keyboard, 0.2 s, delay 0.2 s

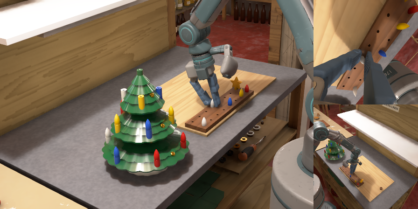R 155 653 1302, 25 96 -10, 89 -26 -36, 13. Camera 690, -3 45 89, 100 6 0

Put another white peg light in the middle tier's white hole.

> a4 r16 s3 x3
